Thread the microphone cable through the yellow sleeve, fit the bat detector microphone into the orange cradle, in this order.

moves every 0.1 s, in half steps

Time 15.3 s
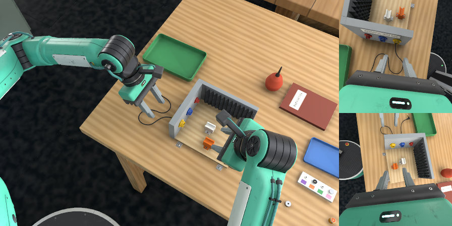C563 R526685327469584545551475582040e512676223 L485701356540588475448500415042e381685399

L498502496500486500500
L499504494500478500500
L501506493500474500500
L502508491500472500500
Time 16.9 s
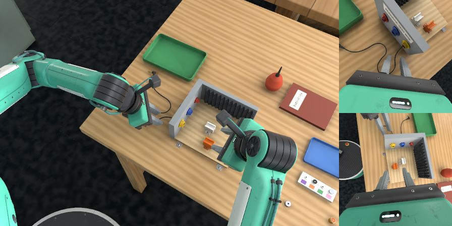C563 R526685327469584545551475582040e512676223 L486709353547588509520499402026e387697391

L510520500
L506514499
hold
L500498497
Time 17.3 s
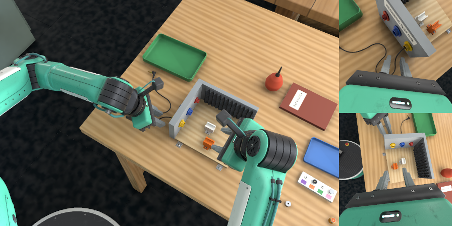C563 R526685327469584545551475582040e512676223 L487712353547588510522499402026e387698390

L500498497502500501474
hold
hold
hold
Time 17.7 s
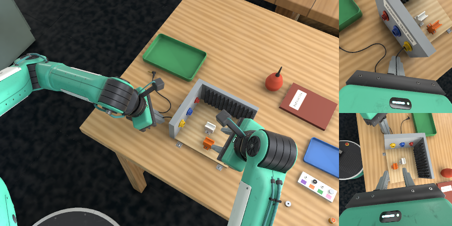C563 R526685327469584545551475582040e512676223 L488712353546588510522500402001e387699390

L498496499500502500500
L501494498500508500500
L505492497500514503500
L507488495501518508500
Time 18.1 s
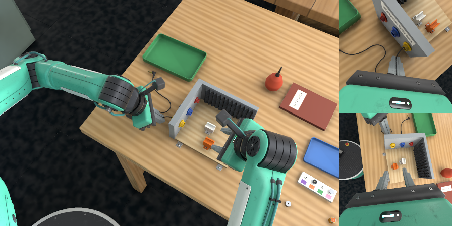C563 R526685327469584545551475582040e512676223 L488712353546588508516500401001e387697391

L507488495501522511500
L508488496500524510500
L507488498501524508500
L505488497501524508500
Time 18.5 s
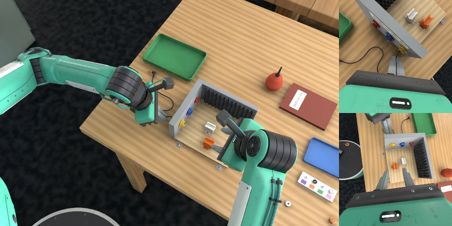C563 R526685327469584545551475582040e512676223 L490709353540592501499501400001e392694392

L505492497501524508500
L507494495500524510500e524496499
L507494495500524510500
L504496495501524508500
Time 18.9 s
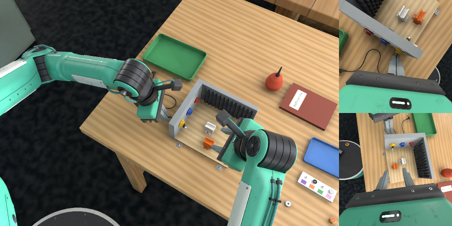C563 R526685327469584545551475582040e512676223 L491708352533594494480501402001e396692393

L502496497501524508500
L502496497501520508500
L502496497501514506519
L501496496500508503500
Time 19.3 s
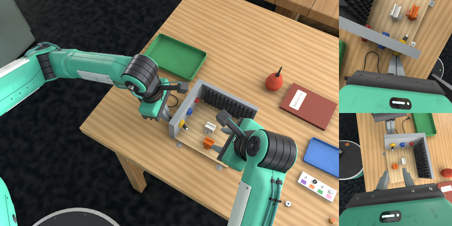C563 R526685327469584545551475582040e512676223 L492708352526596490466500406008e400690393

hold
hold
L498496499500500500517
L492482504
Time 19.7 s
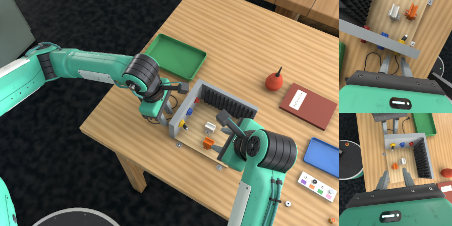C563 R526685327469584545551475582040e512676223 L492708352526596490464499407037e400690393

R497498498 L483466509501500498517
R488504506495500496500 L465458518498504493500
R480510515489500494496 L449458526494510488520
R469516526481502492500 L434460535492514484500
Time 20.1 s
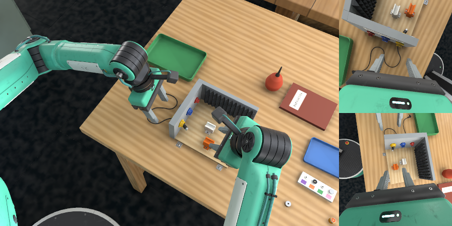C563 R524686329471586542551477583036e512675225 L486700356530595487461500408074e391686398

R461522533475502490497 L429460541492516484517
R456526536473502489500 L430462539491516483500e381450521
R457526535473502489500 L434464535492516484508e385444513
R458526533473502489500 L449472526494512488500
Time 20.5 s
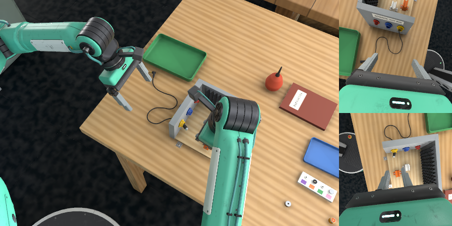C563 R516692337478595524551490586033e509670237 L471692365540589477450500413100e365674403

R462522531475502490497 L465480518496508492500
R470516525481502492500 L481488508497504495500
R479510517488502493500e485478534
R491504505e498482516
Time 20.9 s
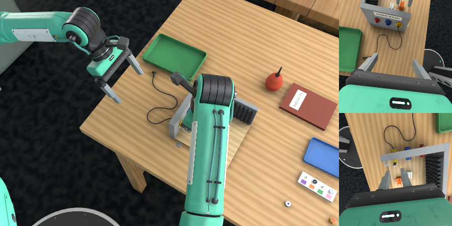C563 R509696343485598510552500586030e504665248 L466690368543586473447500415100e356667404

R497500498498500499500e498492509
hold
hold
R497502498500506500500
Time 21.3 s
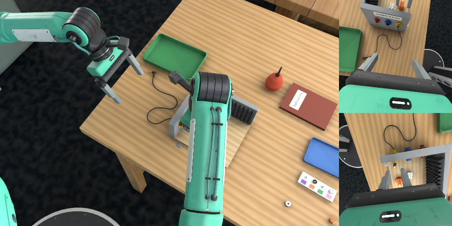C563 R509696343485598509552500586030e504664249 L466690368543586473447500415100e356667404

R497508498498514499496
R495516496498522499500
R492518497500528497500
R492520497498530496500
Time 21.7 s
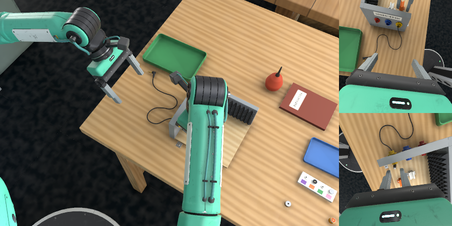C563 R508700343488599510564500577026e504667248 L466690368543586473447500415100e356667404

R494518495497528498497
R494516495498522499500
R495514496498516499496
R496516499
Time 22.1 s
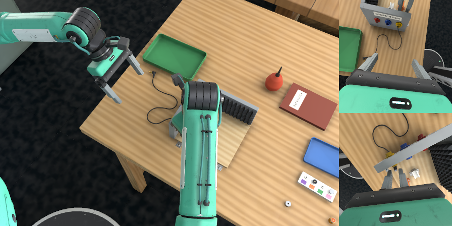C563 R507704343491599510576500564019e503671247 L466690368543586473447500415100e356667404

R497516500500502500500
R498510499
hold
hold
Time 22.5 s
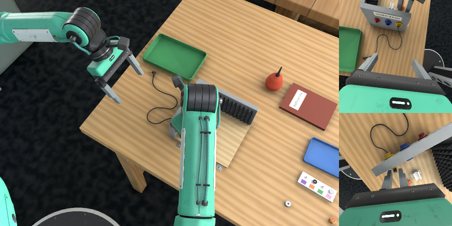C563 R507706343491599510577501564019e502672247 L466690368543586473447500415100e356667404

R497498498501500498481
hold
R500498497
hold
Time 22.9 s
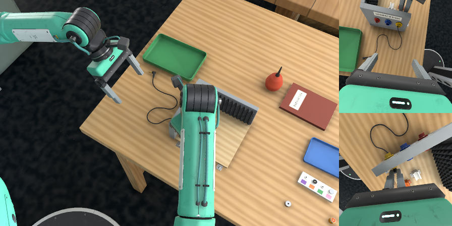C563 R507706343492599511577500564008e502672247 L466690368543586473447500415100e356667404

hold
hold
R504498495497494498500
R508496493495486493500
R512496492493478489500
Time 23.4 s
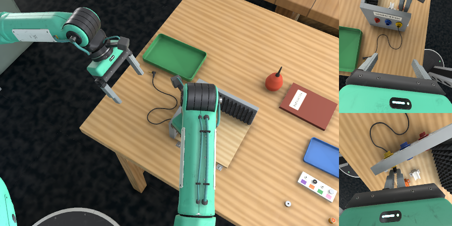C563 R508706343493599508574500567008e503671247 L466690368543586473447500415100e356667404

R515496491491474485500
R516498490491472485500
R516502490490470484500e503474510
R517502491490470484500
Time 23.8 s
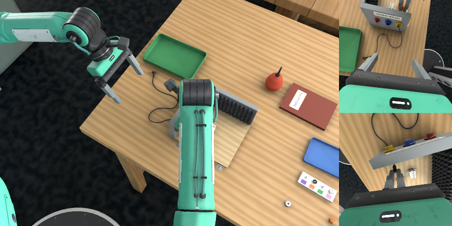C563 R511707341503600500558498582008e503666249 L466690368543586473447500415100e356667404

R516502492490470484500
R516504492490470484500
R515504494491472485500
R511502493494478488500
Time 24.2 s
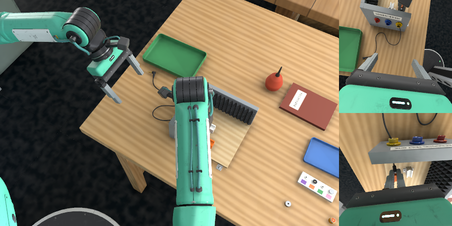C563 R515708340515599495538499593008e503663250 L466690368543586473447500415100e356667404

R507500495495484491500
hold
R500498497
hold
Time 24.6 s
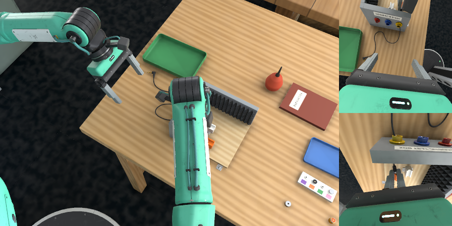C563 R516708340520598493531500595008e504662251 L466690368543586473447500415100e356667404

hold
hold
R500498497
R505496494502504504500
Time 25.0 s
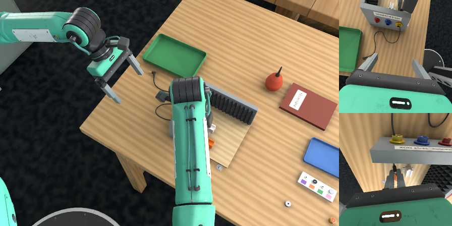C563 R516708340520598493531500595008e504662250 L466690368543586473447500415100e356667404

R512492489504510508500
R519490482506514512500
R523492477508518516500
R525496479508520516500
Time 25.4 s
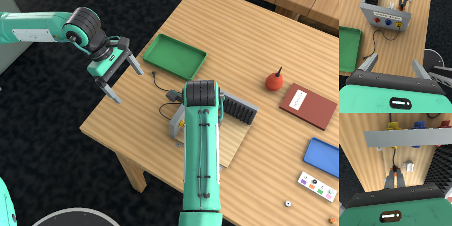C563 R520707337510599496541500591008e506663247 L466690368543586473447500415100e356667404

R523502480507518513500
R520504485506514512500
R514506488505512509500
R509508492
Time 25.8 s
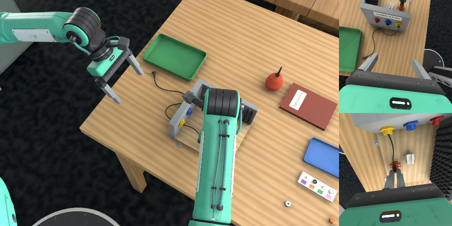C563 R525708334501600500551500586008e507665243 L466690368543586473447500415100e356667404

R502508494502502501500
hold
R498500499
hold
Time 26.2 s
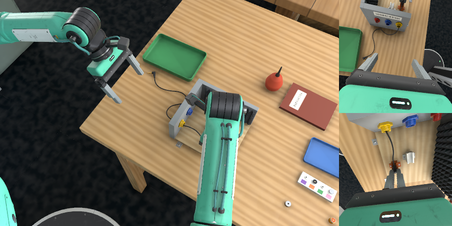C563 R525709334500600500552500585008e507666243 L466690368543586473447500415100e356667404

hold
R498500499500500500514
hold
hold
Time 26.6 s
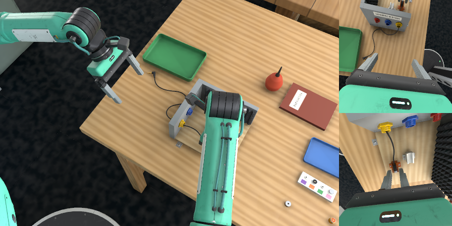C563 R525709334500600500552500585022e507666243 L466690368543586473447500415100e356667404

hold
R499486494500500500516
R501466493e507476501
R502454488508500503518
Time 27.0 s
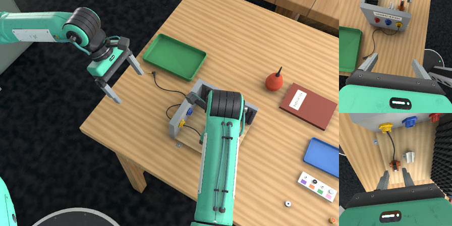C563 R526706333500600500552500585038e508664243 L466690368543586473447500415100e356667404

R503452480517498511500
R506454469523498516518
R507454465526498518500
R507456465528496520517
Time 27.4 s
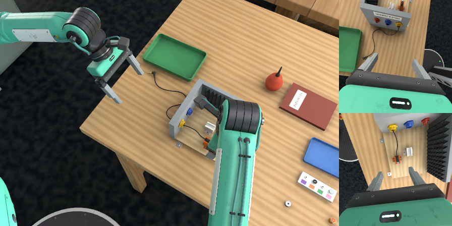C563 R527696328490598515551492585075e513666232 L466690368543586473447500415100e356667404

R507460465528496520500
R506466469522498517508
R506472477516500512500
R504482485511500506500
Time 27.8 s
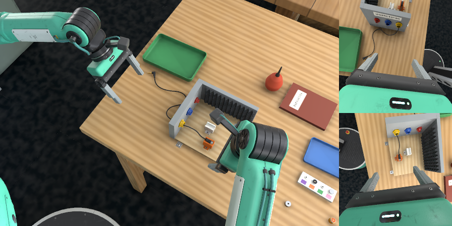C563 R528689322478592531551484584100e515670221 L466690368543586473447500415100e356667404

R501492493505498504500
hold
R497498498500500500500
R498498496
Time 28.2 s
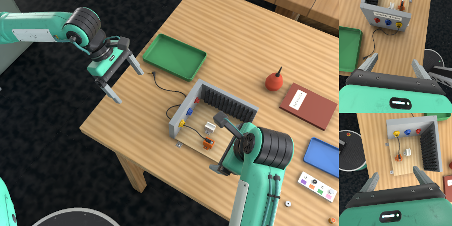C563 R528688322476591533551483584100e515671220 L466690368543586473447500415100e356667404

hold
hold
hold
hold
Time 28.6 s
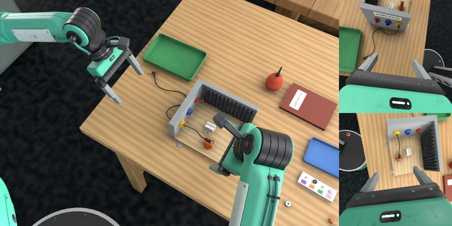C563 R529688321476591533551483584100e515671220 L466690368543586473447500415100e356667404

hold
hold
hold
hold
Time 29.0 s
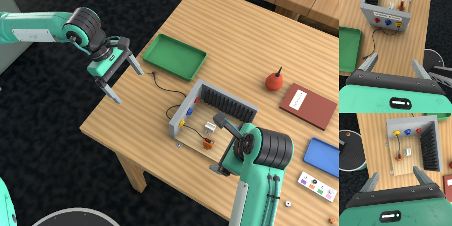C563 R529688321476591533551483584100e515671220 L466690368543586473447500415100e356667404

hold
hold
hold
hold
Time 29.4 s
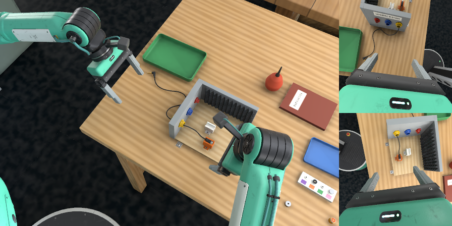C563 R529688321476591533551483584100e515671220 L466690368543586473447500415100e356667404

hold
hold
hold
hold
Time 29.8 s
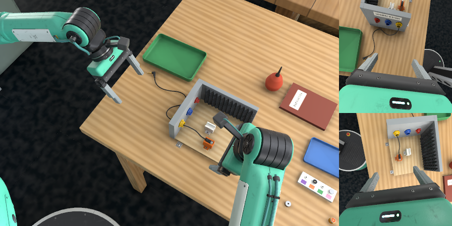C563 R529688321476591533551483584100e515671220 L466690368543586473447500415100e356667404

hold
hold
hold
hold
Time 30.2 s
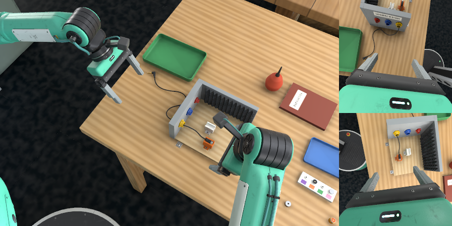C563 R529688321476591533551483584100e515671220 L466690368543586473447500415100e356667404

hold
hold
hold
hold
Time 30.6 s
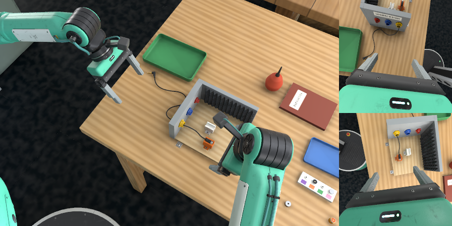C563 R529688321476591533551483584100e515671220 L466690368543586473447500415100e356667404

done
